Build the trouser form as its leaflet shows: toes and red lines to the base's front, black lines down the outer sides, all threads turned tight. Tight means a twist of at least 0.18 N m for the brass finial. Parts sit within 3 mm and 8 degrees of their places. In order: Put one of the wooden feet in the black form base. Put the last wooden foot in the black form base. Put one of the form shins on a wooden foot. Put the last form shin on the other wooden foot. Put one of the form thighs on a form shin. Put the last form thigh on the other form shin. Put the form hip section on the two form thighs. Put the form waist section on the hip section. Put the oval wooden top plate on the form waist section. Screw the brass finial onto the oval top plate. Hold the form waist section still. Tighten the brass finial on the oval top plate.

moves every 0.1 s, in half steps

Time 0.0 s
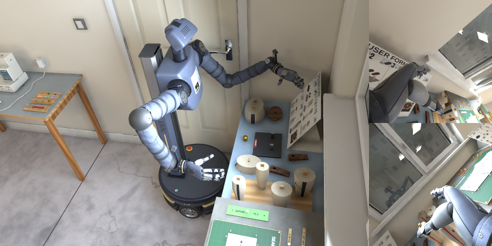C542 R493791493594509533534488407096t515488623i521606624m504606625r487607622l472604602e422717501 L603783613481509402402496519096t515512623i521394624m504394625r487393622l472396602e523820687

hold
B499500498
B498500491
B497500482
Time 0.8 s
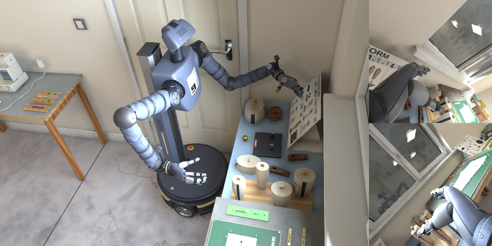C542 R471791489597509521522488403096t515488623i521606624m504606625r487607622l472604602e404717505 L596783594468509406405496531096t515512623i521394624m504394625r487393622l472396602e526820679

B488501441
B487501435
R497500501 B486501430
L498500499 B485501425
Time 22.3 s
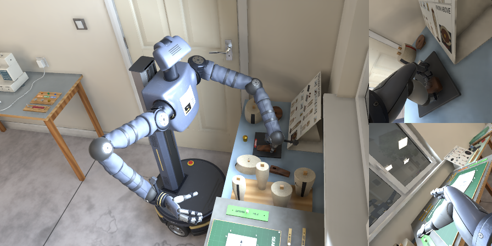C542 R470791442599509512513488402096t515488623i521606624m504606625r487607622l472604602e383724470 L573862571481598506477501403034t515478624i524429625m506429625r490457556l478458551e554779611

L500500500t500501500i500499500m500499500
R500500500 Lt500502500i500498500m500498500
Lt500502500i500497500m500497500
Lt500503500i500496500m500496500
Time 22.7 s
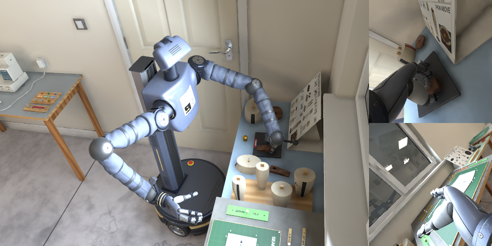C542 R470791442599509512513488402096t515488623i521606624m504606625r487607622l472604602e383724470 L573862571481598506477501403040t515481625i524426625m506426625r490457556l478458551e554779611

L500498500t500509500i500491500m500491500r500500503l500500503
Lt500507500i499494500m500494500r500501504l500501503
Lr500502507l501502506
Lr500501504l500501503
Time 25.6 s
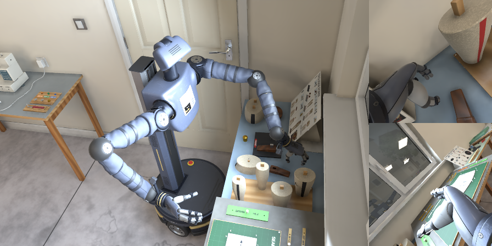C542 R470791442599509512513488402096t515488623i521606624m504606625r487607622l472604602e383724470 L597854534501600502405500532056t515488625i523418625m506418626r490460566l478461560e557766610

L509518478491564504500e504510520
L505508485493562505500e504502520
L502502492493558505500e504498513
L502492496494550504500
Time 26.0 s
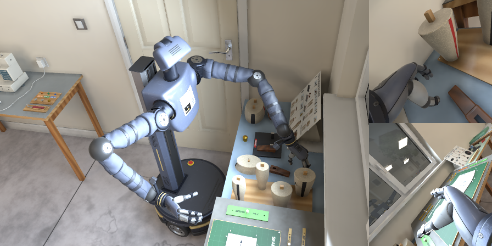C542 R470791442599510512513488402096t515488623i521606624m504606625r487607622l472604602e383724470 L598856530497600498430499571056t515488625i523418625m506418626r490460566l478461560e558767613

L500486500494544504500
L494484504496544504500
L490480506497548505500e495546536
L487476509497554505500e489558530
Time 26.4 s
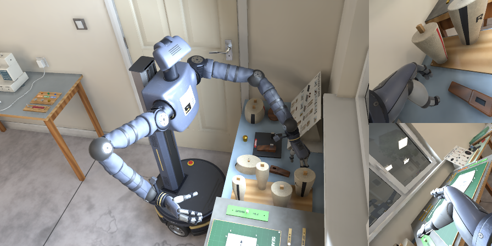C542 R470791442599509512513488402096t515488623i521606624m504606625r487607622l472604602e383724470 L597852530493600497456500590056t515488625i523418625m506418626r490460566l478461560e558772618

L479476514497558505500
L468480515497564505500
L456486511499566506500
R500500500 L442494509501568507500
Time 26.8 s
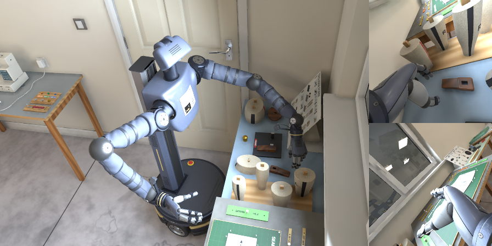C542 R470791442599509512513488402096t515488623i521606624m504606625r487607622l472604602e383724470 L590848533488599499500501600056t515488625i523418625m506418626r490460566l478461560e556779620

L429504507501564507500
L423516506501558507500
L433520504502544505500
L451514500503528504500
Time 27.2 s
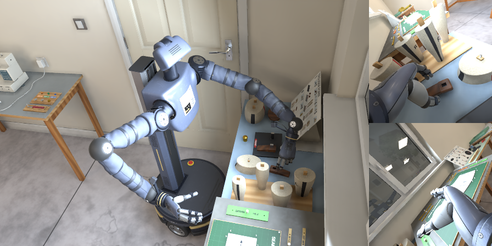C542 R470791442599509512513488402096t515488623i521606624m504606625r487607622l472604602e383724470 L575851535484599506540501592056t515488625i523418625m506418626r490460566l478461560e554782615

L473508500502514501500
hold
hold
hold
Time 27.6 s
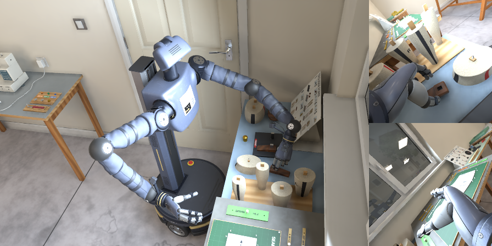C542 R470791442599509512513488402096t515488623i521606624m504606625r487607622l472604602e383724470 L572852535484598507545501589056t515488625i523418625m506418626r490460566l478461560e553783615

L500500500
L498502499
L498510499
L497522501502500501500e496504489
L495536502e491510487
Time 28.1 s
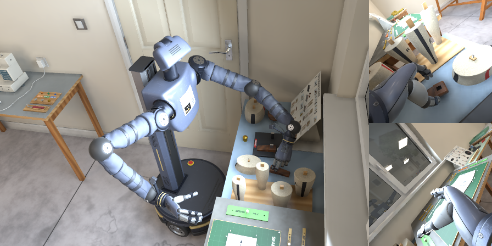C542 R470791442599510512513488402096t515488623i521606624m504606625r487607622l472604602e383724470 L572854535484598508545500589056t515488625i523418625m506418626r490460566l478461560e553783613

L493546501e488518485
L490546502
L494540504t500494500i500506500m500506500
L496528503t500488500i500512500m500512500
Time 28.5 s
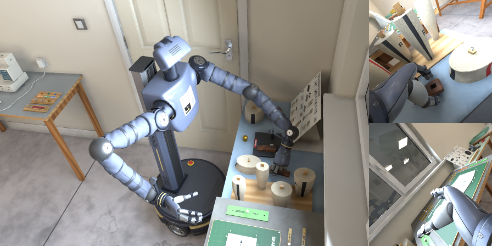C542 R470791442599509512513488402096t515488623i521606624m504606625r487607622l472604602e383724470 L570863535484598508545500589053t515487625i523420625m506419626r490460566l478461560e550787611

L497518501t500488500i500512500m500512500
L497508501t500499500i500501500m500501500
Lt501485496i499506498m500506497r500500499l501500499
Lt503467489i498514496m499514494r500500497l501500497
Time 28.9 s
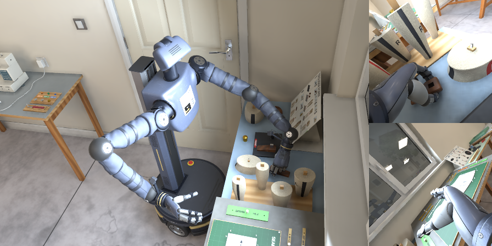C542 R470791442599509512513488402096t515488623i521606624m504606625r487607622l472604602e383724470 L570865535484598508545500589037t515479624i523428625m506428625r490460566l479461559e549789610

Lt505456481i498522493m499521491
Lt504459482r500500497l501500497
Lt505457481i498525493m499524491r500500497
R498498499 L500498500i498525492r500500497l501499498
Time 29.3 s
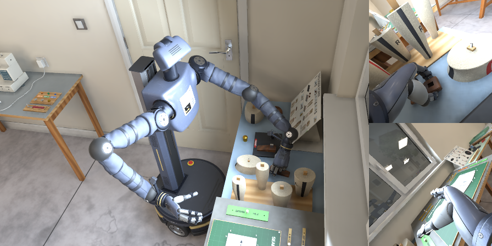C542 R470791442599509512513488402096t515488623i521606624m504606625r487607622l472604602e383724470 L570866535484598508545500589033t515477624i523428625m506428625r490460562l479461556e549789610

R500490500e500490500 L500490500t504459482i498524493m500523491r500500497l500500498e499490497
R499478502e500478500 L502478501t504461484i498522494m501520492r500500497l500500498e499478497
R499466502e501466498 L500464500t503465486i498519494m500518493l500500498e499464497
R499456502e500456500 L500454500t502468489i498517496m499516495r500499498l500499498e500456500
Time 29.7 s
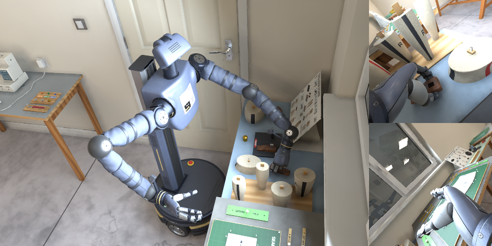C542 R470786442599509512513488402096t515488623i521606624m504606625r487607622l472604602e383720470 L570861535484598508545500589034t515478624i524429625m507429625r490460559l479461553e549784610

R500446500e498448504 L500444500t502472491i498515496m499514495e504450504
R500444500e499446506 L499444502t502473491i498514496l500499499e505450507
R500446500e500448504 L499448502t502475493i498513497m499513496r499499499l500499499e504452504
R500454500e499454502 L500454500e501454498
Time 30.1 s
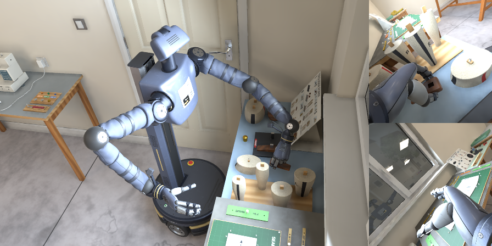C542 R470775442599509512513488402096t515488623i521606624m504606625r487607622l472604602e383708471 L570850535484598508545500589034t515478624i524429625m507429625r490459557l479459551e550774611

R500458500e500458500 L500456500t503472491i498514496m499514495r500499499l500499499e499456497
R500456500e500456500 L498456499t503469490i498515496m499515495r500498499e499456497
R499454502e500454500 L498454499t503468489i499516495m499516494e500454500
R499454502e500454500 L500454500t504465487i499518495m499517493e501454498
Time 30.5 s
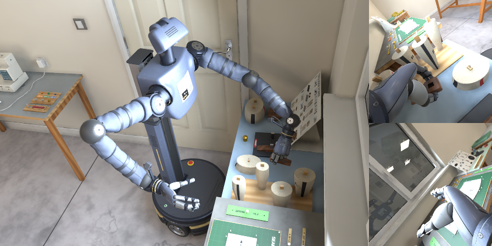C542 R470765442599509512513488402096t515488623i521606624m504606625r487607622l472604602e383699471 L570840535484598508545500589034t515478624i523429625m506429625r490457556l478458551e550764611

R499456502e501456498 L502456501t504463486i498519495m500518493e499456497
R500456500e500456500 L500456500t504462486e498456499
R500458500e501458498 L498458499t504463486e499458497
R500466500e503464495 L499466502t504464487i498518495m499517494e496460494
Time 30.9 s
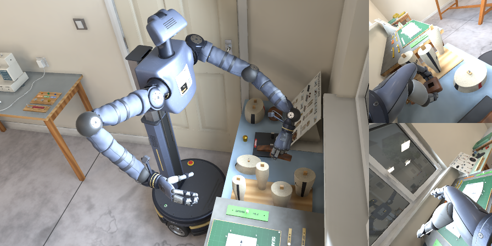C542 R470756442599510512513488402096t515488623i521606624m504606625r487607622l472604602e383689471 L570831535484598508545500589034t515478624i523429625m507429625r490457556l478458551e550755611

R500478500e504478493 L499478502t504466488i498517495m499516494e496474494
Lt503468489i499516495m499515494e499490497
Lt503469490i499515496m499515495
Lm499514495
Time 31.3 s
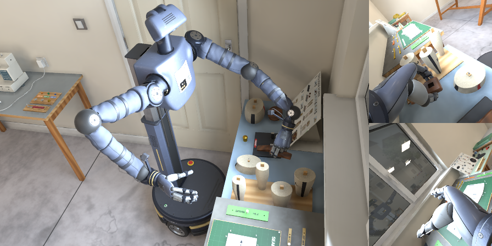C542 R470754442599510512513488402096t515488623i521606624m504606625r487607622l472604602e383687470 L569828535484598508545500589034t515478624i524429625m507429625r490457556l478458551e549751610

hold
Lt503470490
L499498502500498500500
L492496507500492500500
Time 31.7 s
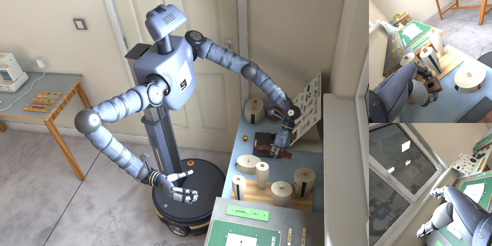C542 R470753442599509512513488402096t515488623i521606624m504606625r487607622l472604602e383687470 L569828535484598508544500590034t515478624i524429625m506429625r490457556l478458551e549751610

L481492515500482500500
L470486528500468500500t504469490m499515495
L462482535500456500500
R501498503 L461484541500448500500e522468607
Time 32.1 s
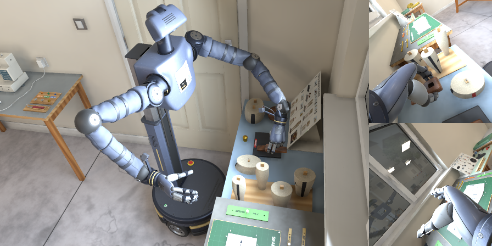C542 R470753442599509512513488402096t515488623i521606624m504606625r487607622l472604602e383687470 L563825541483598504520499598034t516478624i524429625m506429625r490457556l478458551e553750628

R499500502 L463486537500444500500
L468488533499444502500
L471490530498448504500e498486562
L476494530498448504500e479524563
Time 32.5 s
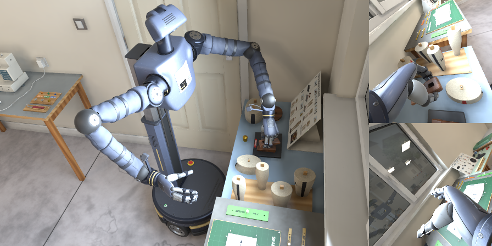C542 R470753442599509512513488402096t515488623i521606624m504606625r487607622l472604602e383687470 L557823548482598497481500598034t516478624i524429625m506429625r490457556l478458551e556743645

R502498501 L481498533499444502500e466548563
L486500533500442500500
L490500533501438498500
R498500499 L494502530501434498500t502469490m500514495
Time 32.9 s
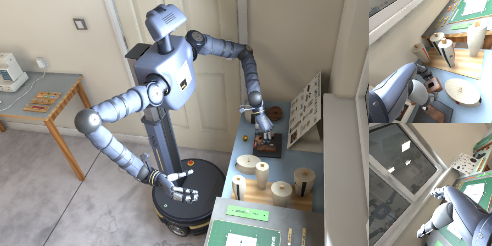C542 R470753442599509512513488402096t515488623i521606624m504606625r487607622l472604602e383687470 L554823555485598489441500581034t516478624i524429625m506429625r490457556l478458551e548753657

L497504532501434498500
L499508533500434500500
L503510535500434500500e467542503
L503514533503434499500e471538495
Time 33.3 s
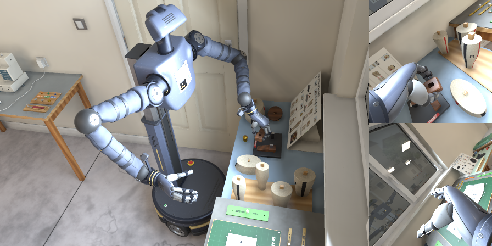C542 R469753442599510512513488402096t515488623i521606624m504606625r487607622l472604602e383687470 L554825562492598483410500544034t515478624i524429625m506429625r490457556l478458551e540763662

L506516532503434499500e473538486
L508516533502434501500
L512520533502434501500
L514522534503434499500
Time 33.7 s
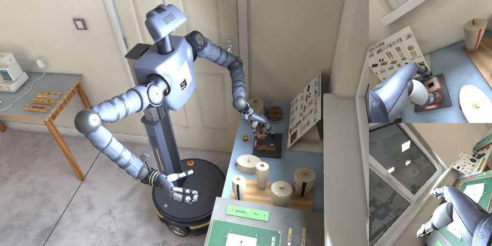C542 R470753442599509512513488402096t515488623i521606624m504606625r487607622l472604602e383687470 L557828569500598481400500498034t515478624i524429625m506429625r490457556l478458551e534771659

L519524534503434499500
R500500500 L521526533502436501500e480528468
L527530536502436501500e484524465
L530530538502434501500e483524462
